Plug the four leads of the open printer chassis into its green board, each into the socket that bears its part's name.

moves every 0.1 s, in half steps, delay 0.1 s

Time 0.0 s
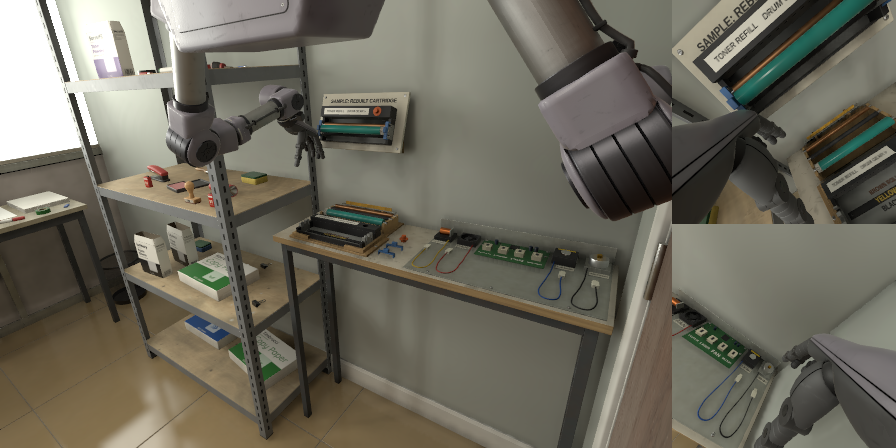C521 R627562428500600500558500581096t515488623i526605624m505606625r484606622l460602603e568521341 L473562554500600500442500419096t515512623i526395624m505394625r484394622l460398603e417529467

hold
Rm500498500
Rm500481499r501490501l500498501
Rm500456485r504458494l505476507
Rm500445462r505437467l511447495
Ri500499500m500460456r503450447l512440467
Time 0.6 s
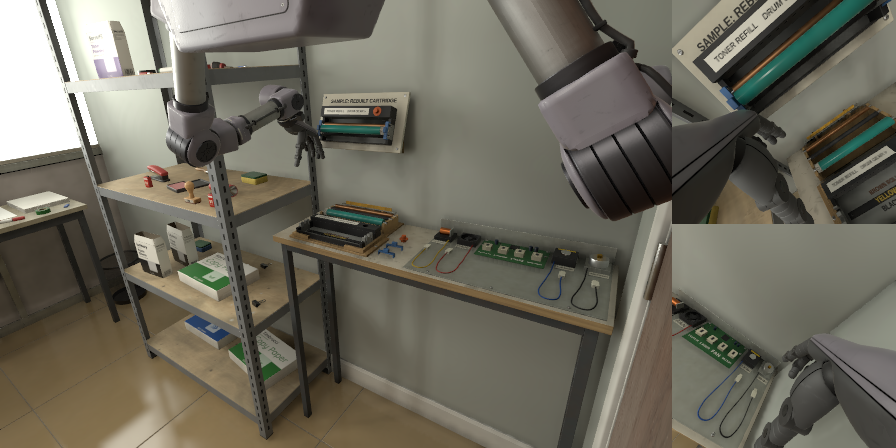C521 R627562428500600500558500581085t515488623i526605624m505572617r487576620l464586609e568521341 L473562554500600500442500419096t515512623i526395624m505394625r484394622l460398603e417529467

Rr501479458l507463454
Rr500496480l501490466
Ri500501500m500499494r500499493l499502485
Ri500499501m500500495r500500495l500501494
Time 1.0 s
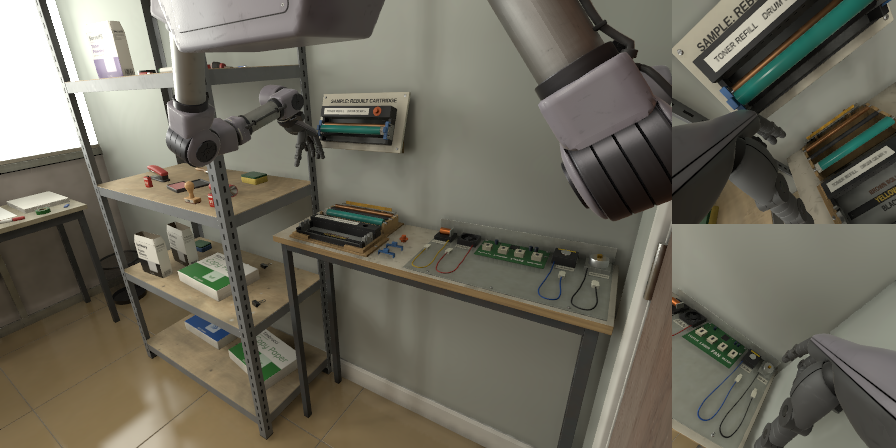C521 R627562428500600500558500581071t515488623i526604625m505543579r489539571l473537564e568521341 L473562554500600500442500419096t515512623i526395624m505394625r484394622l460398603e417529467

R499494506500504500500t500503501i499492501 L501504492
R498484511502508499500t500507501i499488501 L503510480499502498500
R496468518502516496500t500510501i499488500 L505522459496504495500
R495454526504524495500t500511500i499490495 L507532435496504491500
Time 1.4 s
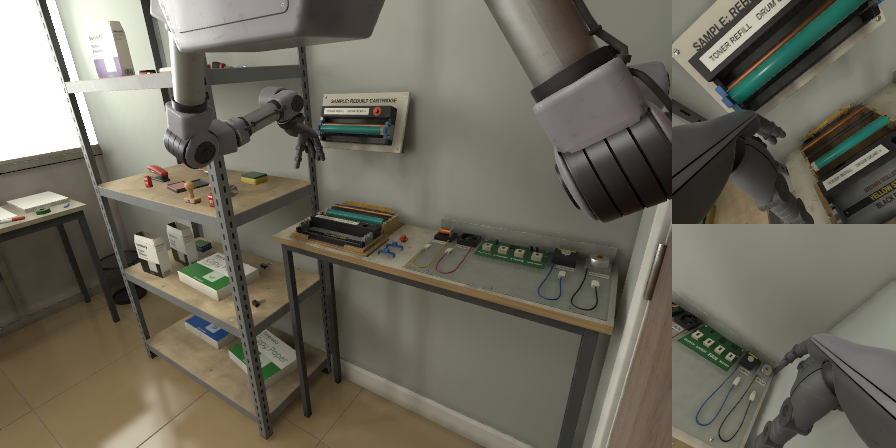C521 R627559430501600501562499579061t515493624i525594626m505544574r489540567l473538560e568522342 L474563551501600499441500419096t515512623i526395624m505394625r484394622l460398603e417529465

R493442530506530495500t500510498i499490491 L507536418494504489500
R492438526508534494500t500510493i499490487 L506536411494504489500
R491438522509536496500t500510489i499491489 L504532405493504488500
R492440516509536496500t500510486i499491493 L501528400493504488500
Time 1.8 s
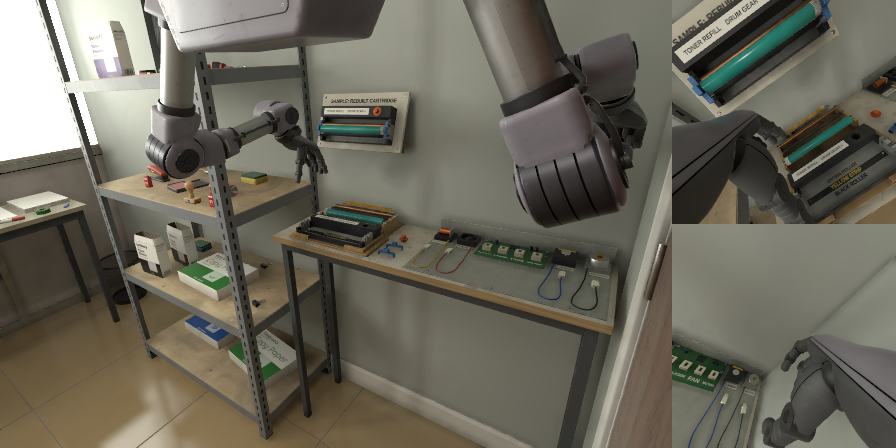C521 R626547436505600505578492562039t515507620i524580614m505543574r489540567l473538560e562529353 L475571533508600496439502421096t515512623i526395624m505394625r484394622l460398603e412531451

R490442510510534497500t500510490i499491497 L499522401493502488500
R489446506510534500500t500510495i499490499 L496516401492500486500
R490448503510534500500t500511499i499495500 L494510400492498486500
R487450499513534501500t500511500i499495500 L489502401492496486500
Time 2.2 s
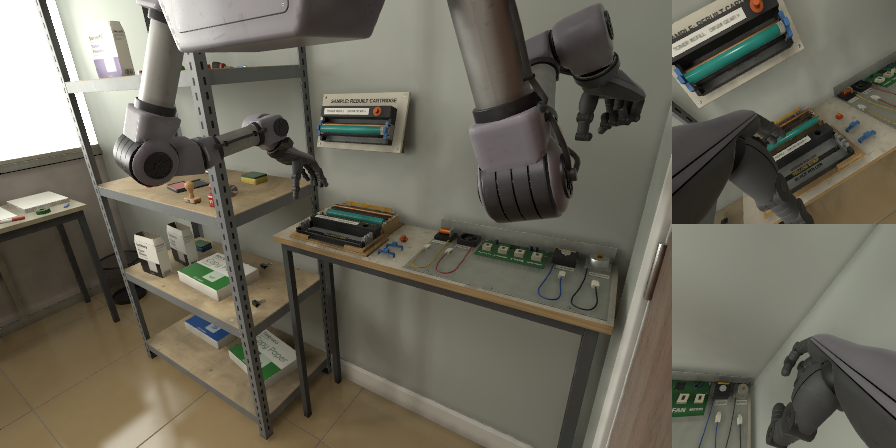C521 R624534438508599512592488538020t515520608i523568609m505543574r489540567l473538560e557533366 L475575511518598491438504421096t515512623i526395624m505394625r484394622l460398603e407530432

R485452496513534501500t500503500i500499500 L486494401492496486500
R484456492511532502500t501504498i499491496m500500498r500500498l500500498 L483488403492494486500
R482456493512532503500t500495500i500499500m500500501r500500499l500500499 L480480408492492486500
R483462490512530503500t500499500i500499501m500500501 L478474412493490488500
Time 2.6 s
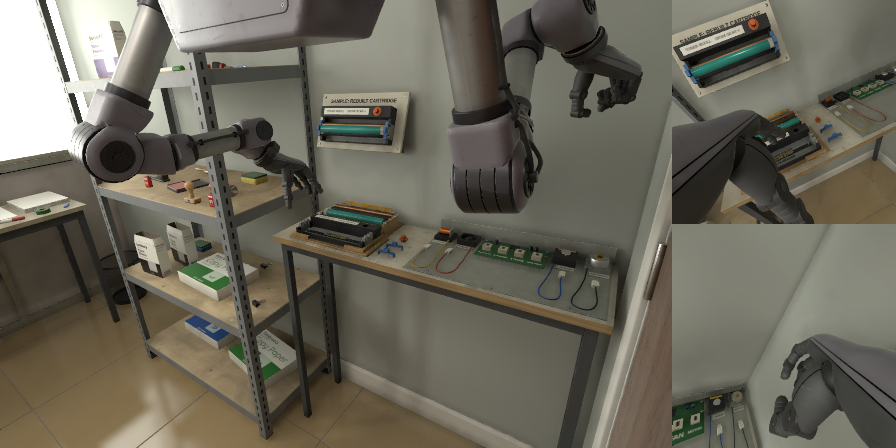C521 R621524437511597519598486513010t516528608i522562608m505544573r489540566l473538559e551535378 L472573489528595487442506419096t515512623i526395624m505394625r484394622l460398603e402522411

R485472493510524503500t500502501m500500501r500500501l500500501 L480474433494492489500
R491480494507516502500t500504500 L487482455495494494500
R495488496504510502500t500505498i499495498m500500499 L493488478498496497500
Rt502514494i499486493m500500497r500500497l500500498 L498496491
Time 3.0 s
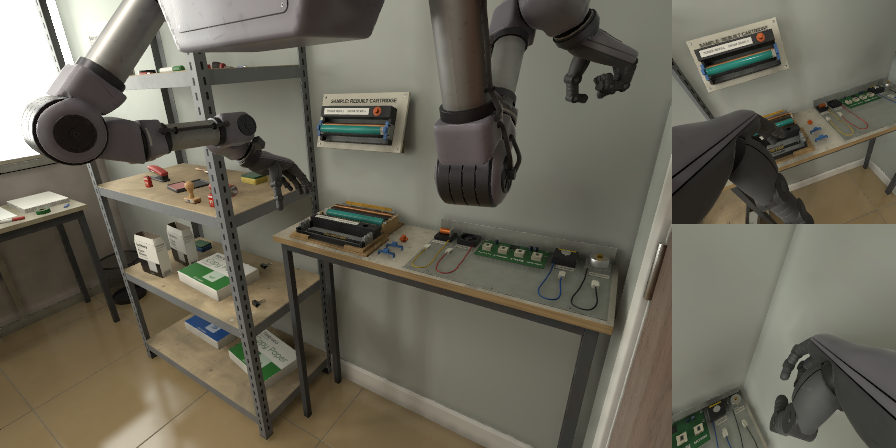C521 R618518436513596524599488496009t516528608i522563610m505543574r489540566l473538560e548535386 L469568476535593486448507415096t515512623i526395624m505394625r484394622l460398603e398511395

Rt500501500i500501500m500500501r500501500l500499500
Rm500500501r500500501l500500501
Rl500500501
B498503505
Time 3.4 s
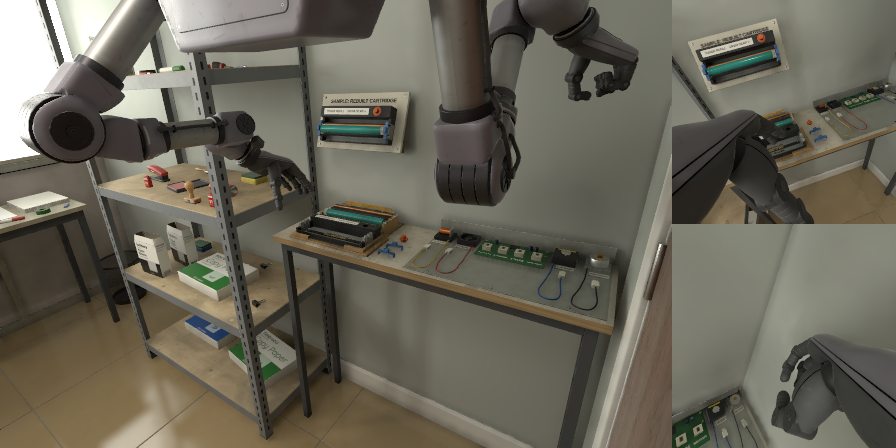C521 R618518435513596524599488495006t516532608i522561609m505543574r489540566l473537560e548535387 L469568476535592486448507415096t515512623i526395624m505394625r484394622l460398603e398510394

B493512516
L497500500 B486523531
R494502502 B478533546
B472541559
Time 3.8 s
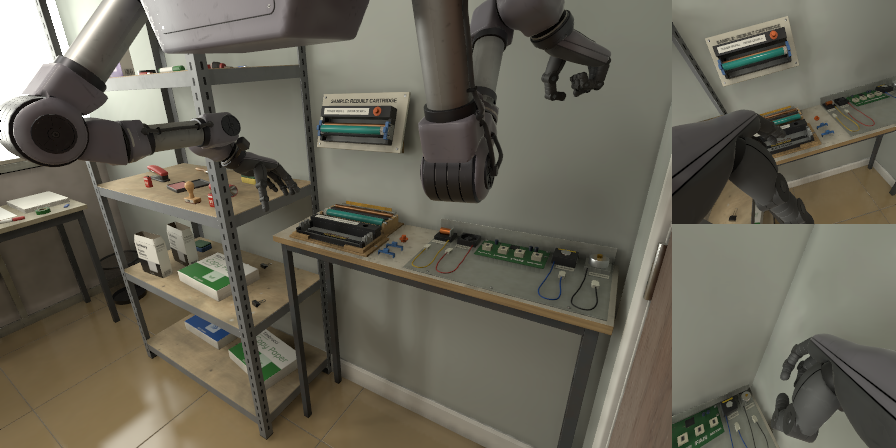C521 R608517445511596525599488501008t516530608i522563609m505543574r489540566l473537560e543535391 L457568475536592488453507412096t515512623i526395624m505394625r484394622l460398603e393510390

B468547567
B466549570
B467548569
B469546566
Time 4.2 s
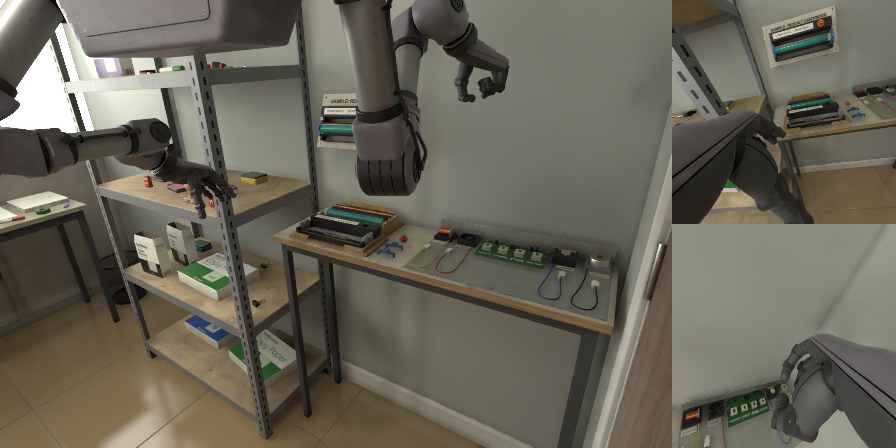C521 R571518469506596526597488521008t516530608i522563609m505543574r489540566l473537560e519535403 L417568468538592496472507404096t515512623i526395624m505394625r484394622l460398603e373510373

B473540558
B478533547
B486522532
B493511517
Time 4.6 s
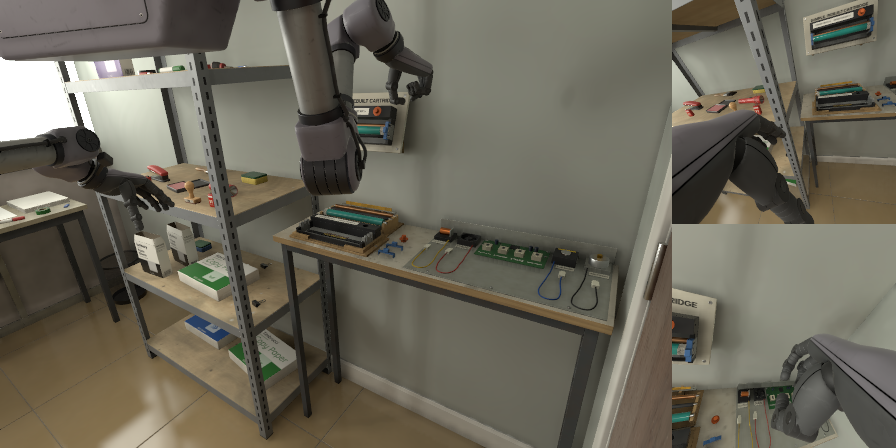C521 R538518483502596527592488537008t516530608i522563609m505543574r489540566l473537560e496535410 L386568457538592502488507401096t515512623i526395624m505394625r484394622l460398603e357510354

hold
hold
hold
hold
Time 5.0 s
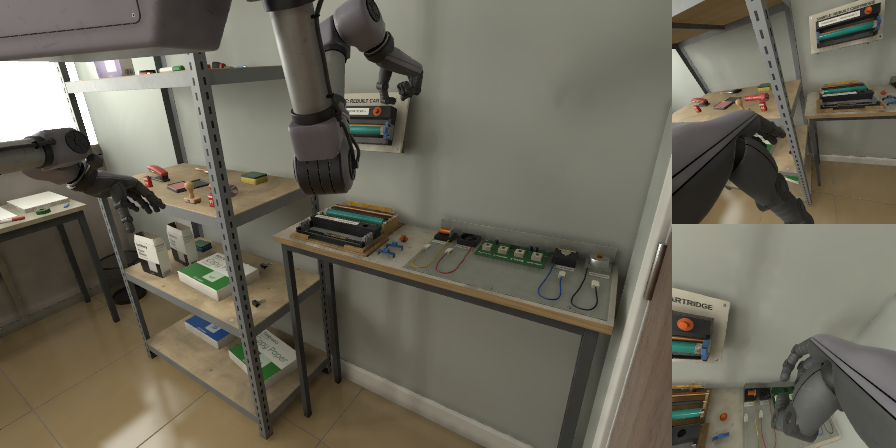C521 R535517484501596527592488538008t516530608i522563609m505543574r489540566l473537560e493535410 L384568456538592503490507401096t515512623i526395624m505394625r484394622l460398603e356510351

hold
hold
R500506500e500506500 L500506500e500506500
R500516500e500516500 L500516500e500516500
R500528500e500528500 L500528500e500528500
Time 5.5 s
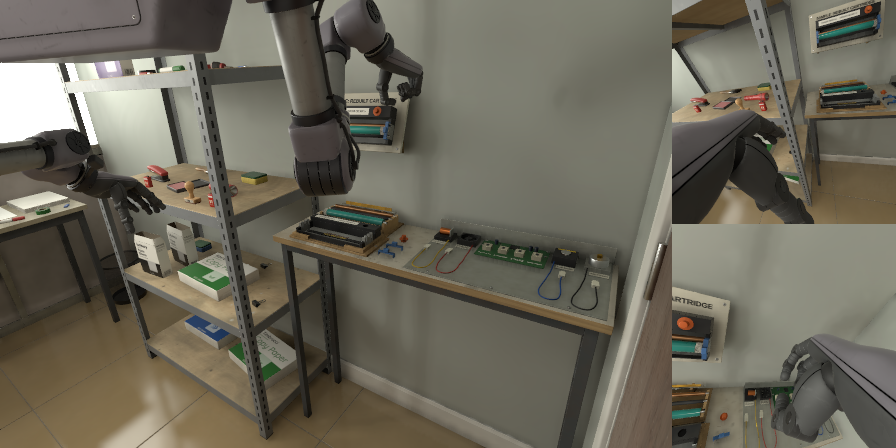C521 R535519484501596527592488538008t516530608i522563609m505543574r489540566l473537560e493535410 L384569456538592502490507401096t515512623i526395624m505394625r484394622l460398603e356510351

R500538500e500538500 L500538500e500538500
R500546500e499544498 L500546500e500542500
R500552500e498544491 L500552500e501544502
R500548500e498542494 L500548500e501542502
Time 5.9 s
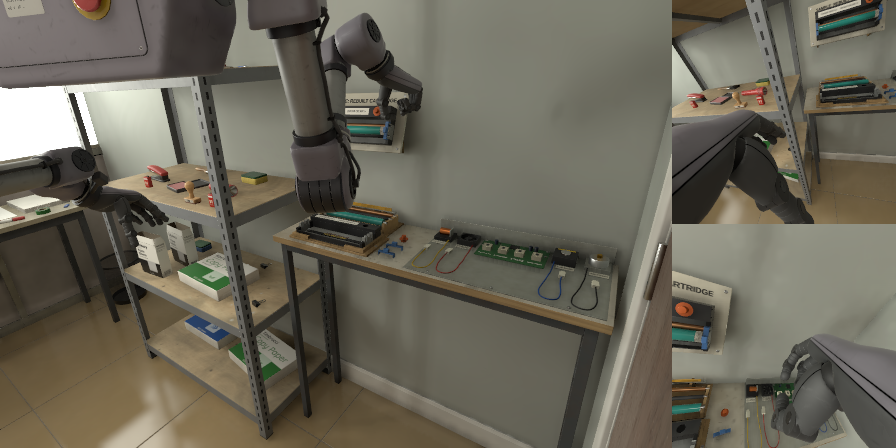C521 R535527484501596527592488538008t516530608i522563609m505543574r489540566l473537560e493543410 L384578456538592502490507401096t515512623i526395624m505394625r484394622l460398603e356518351

R500544500e499542498 L500542500e500542500
R500538500e500540503 L500538500e500540500
R500542500e500542500 L500542500e500542500
R500542500e500540500 L500542500e500540500
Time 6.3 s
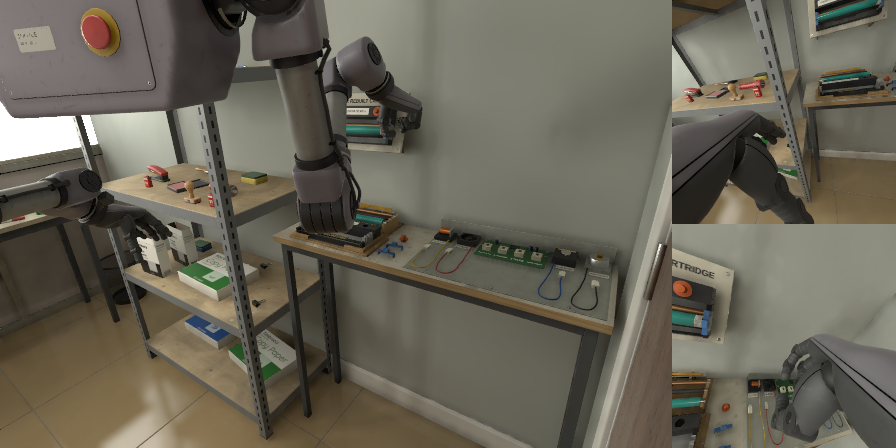C521 R535537484501596527592488538008t516530608i522563609m505543574r489540566l473537560e493552409 L384588456538592502490507401096t515512623i526395624m505394625r484394622l460398603e356527351

R500540500e500540500 L500540500e500540500
R500536500e500538503 L500536500e500538500
R500540500e500540500 L500540500e500540500
R500538500e501540502 L500538500e500540500
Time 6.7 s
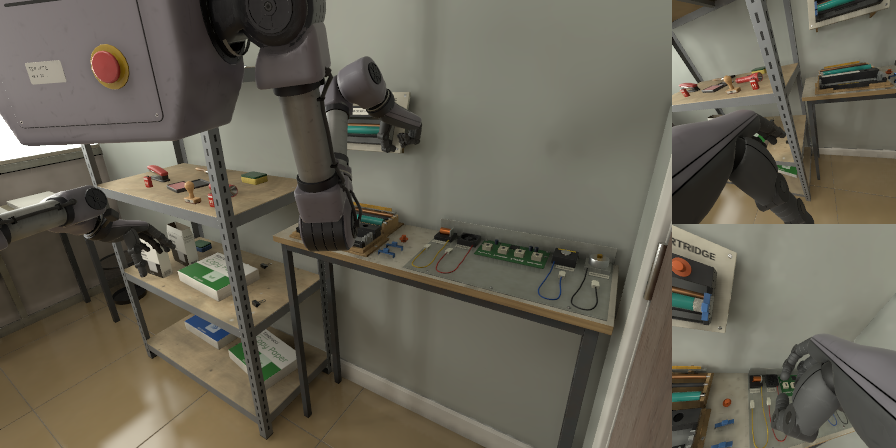C521 R535546484501596527592488538008t516530608i522563609m505543574r489540566l473537560e493561409 L384596456538592502490507401096t515512623i526395624m505394625r484394622l460398603e356536351

R500542500e500542500 L500542500e500542500
R500542500e500544500 L500542500e500544500
R500538500e500540503 L500538500e500542500
R500540500e501540502 L500540500e500540500
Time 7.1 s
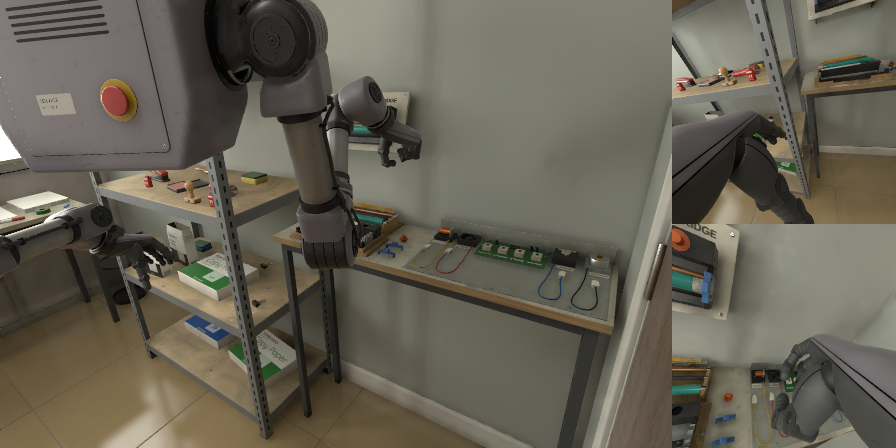C521 R535555484501596527592488538008t516530608i522563609m505543574r489540566l473537560e493570409 L384605456538592502490507401096t515512623i526395624m505394625r484394622l460398603e356545351

R500542500e499540498 L500542500e500540500
R500542500e499542498 L500542500e500540500
R500538500e501540502 L500538500e500540500
R500534500e502538506 L500534500e499538498
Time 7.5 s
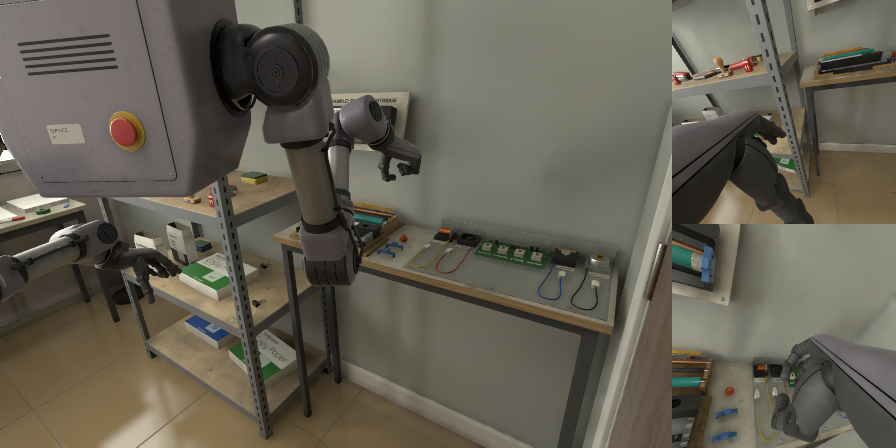C521 R535564484501596527592488538008t516530608i522563609m505543574r489540566l473537560e493579409 L384614456538592502490507401096t515512623i526395624m505394625r484394622l460398603e356554351

R500528500e504538512 L500528500e498538497
R500516500e502524509 L500516500e499524498
hold
R500500500
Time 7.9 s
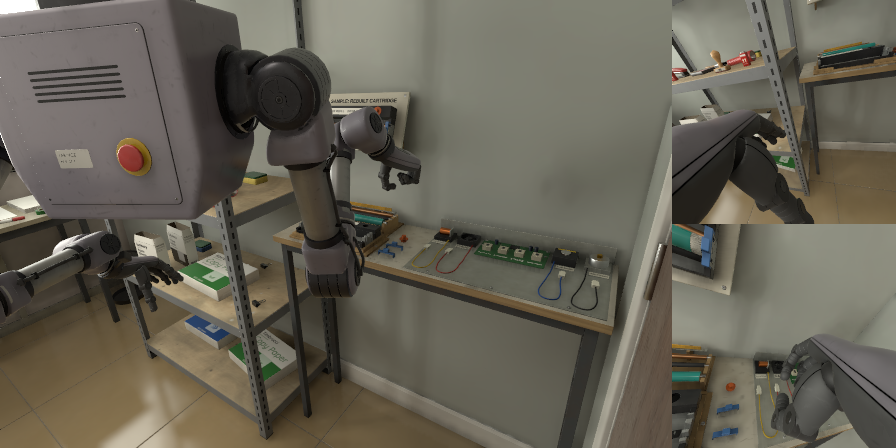C521 R535569484501596527592488538008t516530608i522563609m505543574r489540566l473537560e493586410 L384619456538592503490507401096t515512623i526395624m505394625r484394622l460398603e356562351

hold
hold
R512508496501504502500
R527518490503510500500
R549530479504518502500
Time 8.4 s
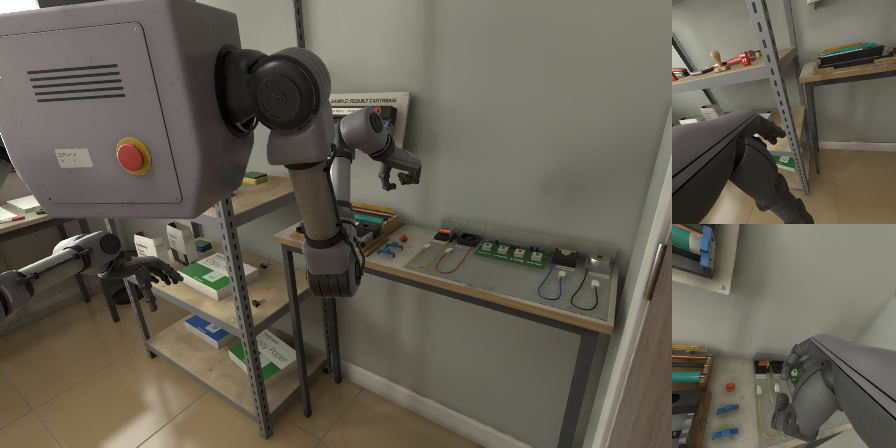C521 R536569484501596528592488537008t516530608i522563609m505543574r489540566l473537560e495586409 L384619456538592503490507401096t515512623i526395624m505394625r484394622l460398603e356561351

R564540473507524502500
R579548469508528504500
R582550467509530506500
R585550467511532504500
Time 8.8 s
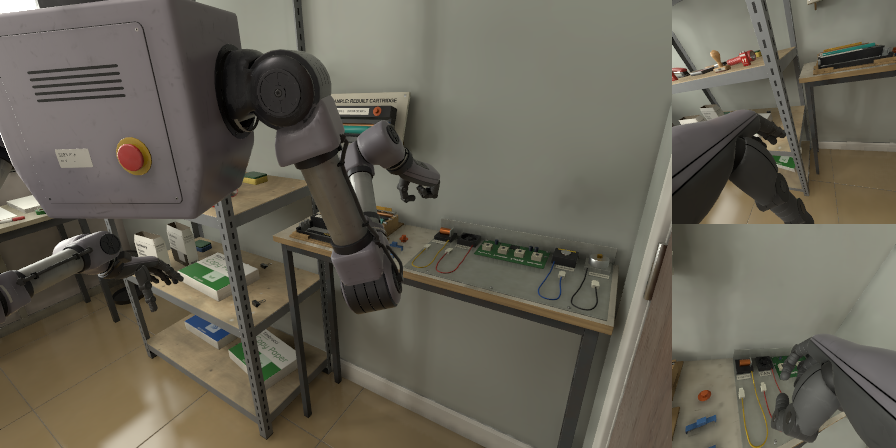C521 R549578479504595531597489521008t516530608i522563609m505543574r489540566l473537560e513583393 L384619456538592502490507401096t515512623i526395624m505394625r484394622l460398603e355561351

R585550467510532503500
R585548467508532504500
R587544466508532504500
R590540464511534504500
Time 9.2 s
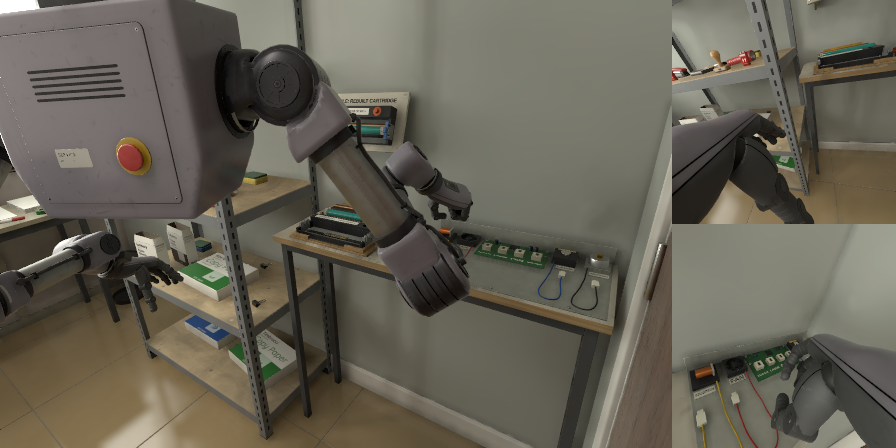C521 R568588472509593536600492497008t516530608i522563609m505543574r489540566l473537560e534571376 L384619456538592502490507401096t515512623i526395624m505394625r484394622l460398603e355561351

R588536465511532504500 L500500500
R591538465508532504500
R590536466508532504500
R587536466508532504500
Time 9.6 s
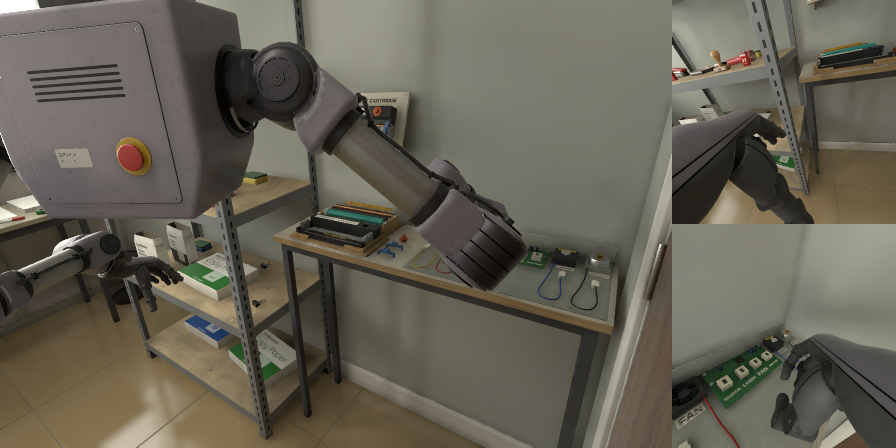C521 R588597464515591539596496473008t516530608i522563609m505543574r489540566l473537560e548556370 L384619456538592502490507401096t515512623i526395624m505394625r484394622l460398603e355561351

R587536466508532504500
R583536468510532503500
R577536470510532503500
R572536469508530504500
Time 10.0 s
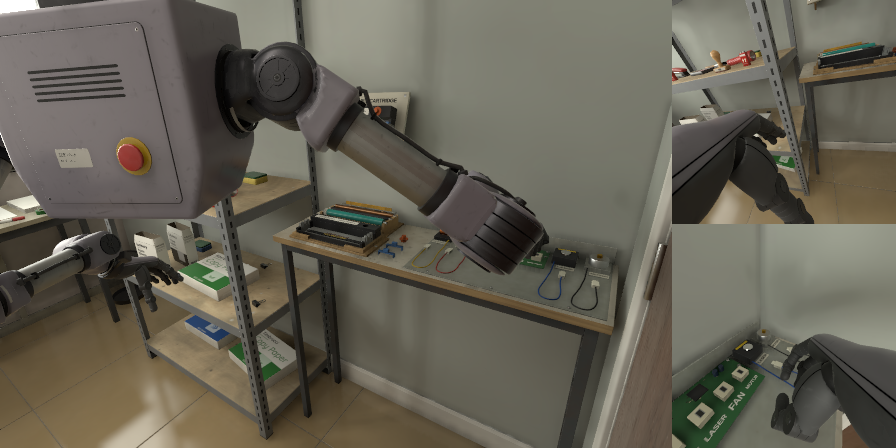C521 R607605457522588541587502450008t516530608i522563609m505543574r489540566l473537560e552552371 L384619456538592502490507401096t515512623i526395624m505394625r484394622l460398603e355561351

R567536473508530504500
R555534480507524502500
R538534487504518502500
R520528493
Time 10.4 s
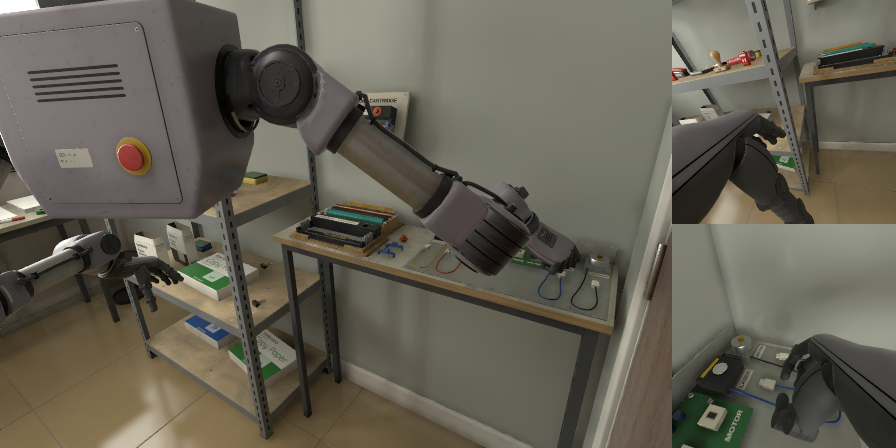C521 R622612451527587542574508434008t516530608i522563609m505543574r489540566l473537560e550556377 L384619456538592502490507401096t515512623i526395624m505394625r484394622l460398603e356561351

R506518498500504500500
R500508500
hold
hold
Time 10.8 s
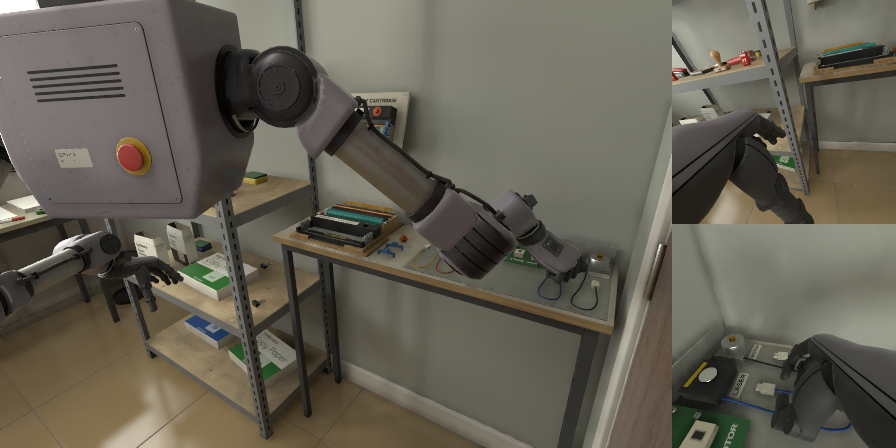C521 R625617450529587541571509430008t516530608i522563609m505543574r489540566l473537560e548559381 L384619456538592502490507401096t515512623i526395624m505394625r484394622l460398603e356561351

hold
R504506502500502500500
R511512504500504500500
R516518508500506497500
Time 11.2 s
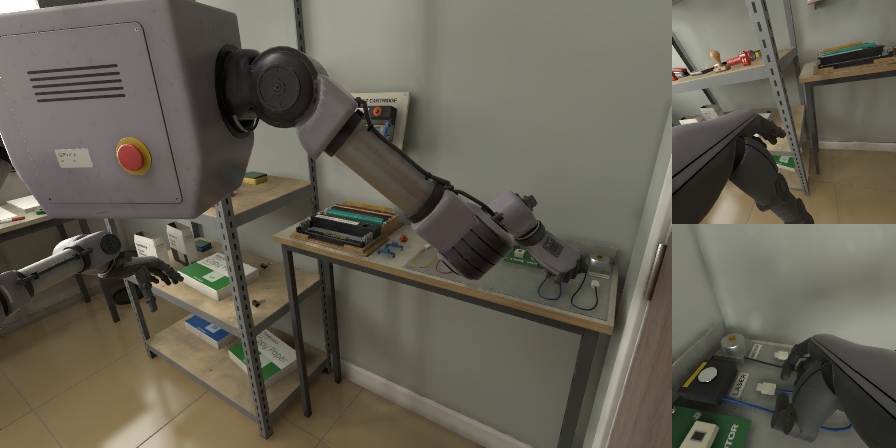C521 R626618451529587540570509429008t516530608i522563609m505543574r489540566l473537560e548560382 L384619456538592502490507401096t515512623i526395624m505394625r484394622l460398603e356561351

R517522510500506497500
R512524509500506500500
R508520507
R502514503
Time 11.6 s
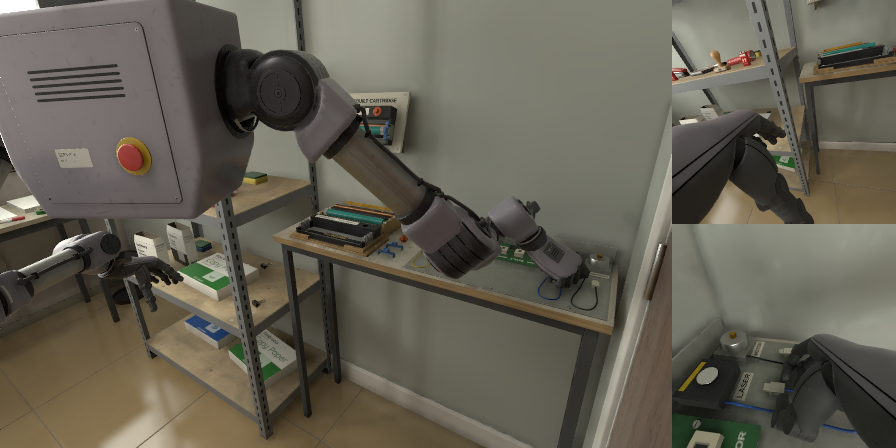C521 R629622453531587539567509427008t516530608i522563609m505543574r489540566l473537560e544564390 L384619456538592503490507401096t515512623i526395624m505394625r484394622l460398603e356561351

R501510502
R500506500
Rt499499501
Rt499502502i500499501
Rt500505501i500496500
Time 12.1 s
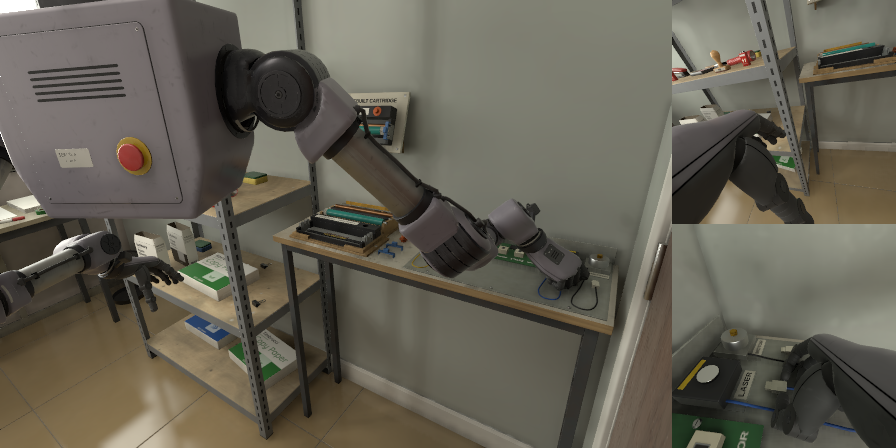C521 R629623453531587539567509427007t516530607i522563609m505543574r489540566l473537560e543565392 L384619456538592502490507401096t515512623i526395624m505394625r484394622l460398603e356561351

Ri500496500
Ri499495500
Rt499499500i500499499
Rt500503498i500495497m500500498r500500498l500500498
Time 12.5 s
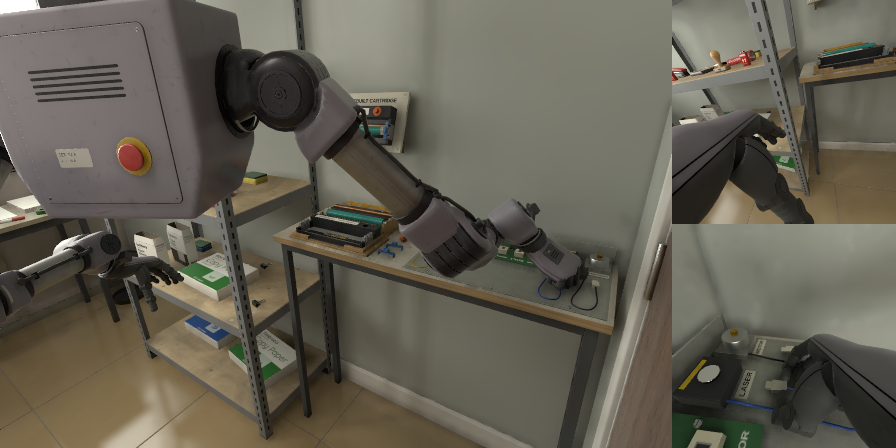C521 R629623453531586539567509427002t516534608i522559610m505543574r489540566l473537560e544565392 L384619456538592502490507401096t515512623i526395624m505394625r484394622l460398603e356561351

R499506498t500508497i499491495m500500497r500500497
Rt500510496i499490495m500500497r500500497l500500497
Rm500500497r500500497
Rm500500497r500500497l500500498
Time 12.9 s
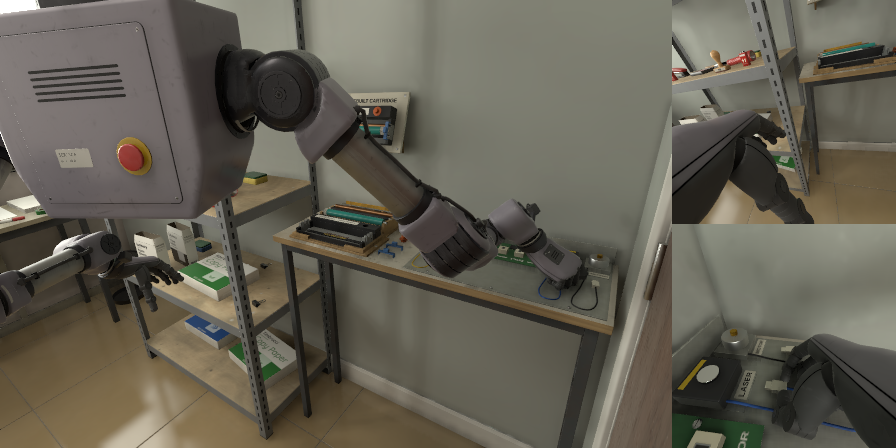C521 R629623453531587539567509427002t516534607i522558609m505544571r489540564l473537557e543565392 L384619456538592502490507401096t515512623i526395624m505394625r484394622l460398603e356561351

Rm500500497r500500497l500500498
Rm500500497r500500497l500500498
hold
Rm500500497r500501497l500501498
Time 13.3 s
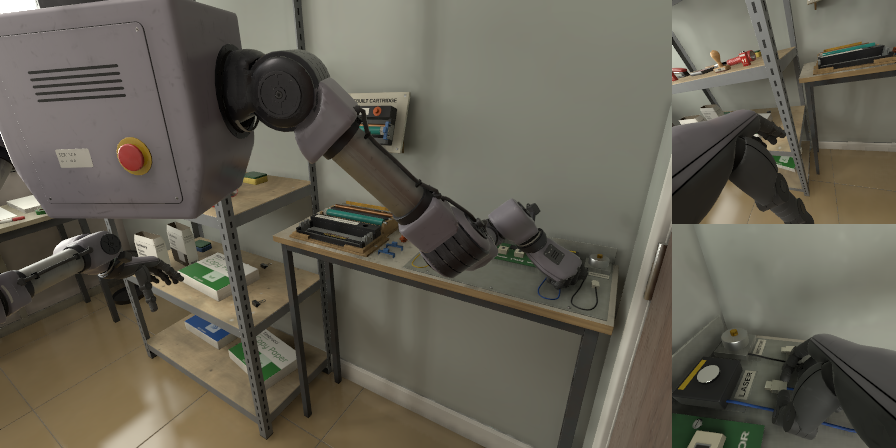C521 R629623453532586539567509427001t516534607i522558609m505544567r489540559l473537554e543565392 L384619456538592502490507401096t515512623i526395624m505394625r484394622l460398603e356561351

Rt501511496i499489494m500500497l500501498
R499502498t502517493i499484491
R499498498t502518491i499483489m500501498r500501499l500501498
R499492498497498500500t502519491
R498484501496496498500t502518491r500501499l500501499
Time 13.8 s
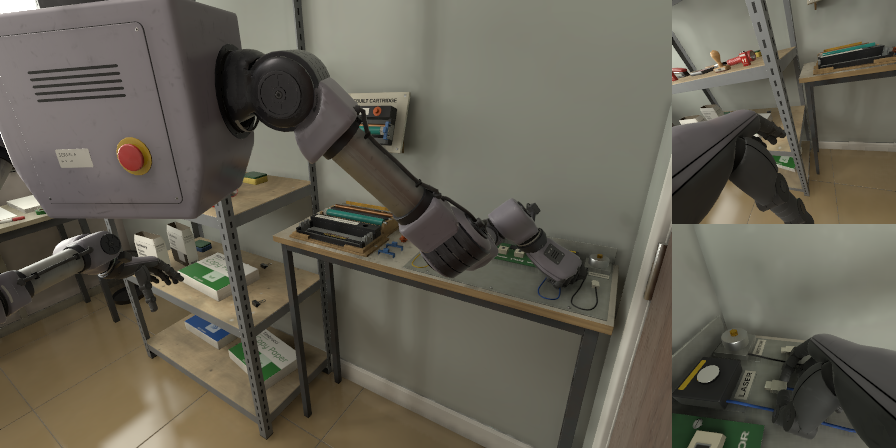C521 R629623453531587539567509427001t516534608i522558609m505544564r488541557l473539552e544565392 L384619456538592502490507401096t515512623i526395624m505394625r484394622l460398603e356561351

R496476505489492498500t502513494i499487492m500501499r500501499l500501499
R496474508482488499500t501508497i499491495r500501499
R495476514476482495500
R493478515472478496500
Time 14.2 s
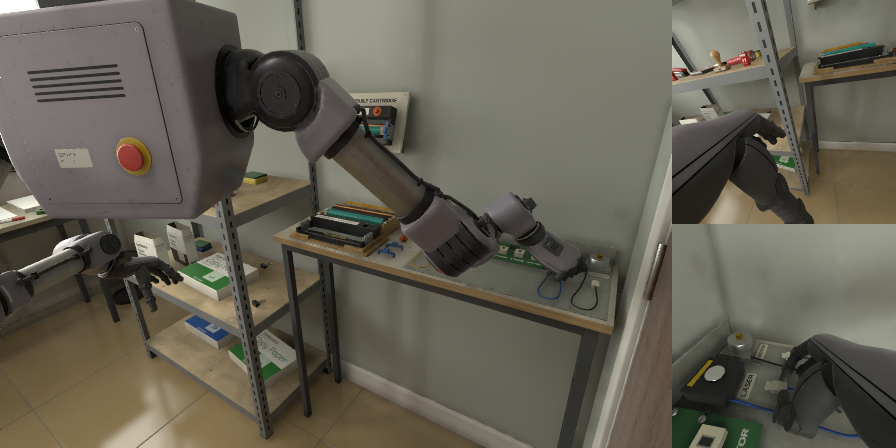C521 R628619454530589534572502430002t516534608i522558609m505545563r488543556l472540551e544564392 L384619456538592502490507401096t515512623i526395624m505394625r484394622l460398603e356561351

R492480513470480497500
R492478513471478494500
R492476516471478494500
R492478513469478495500
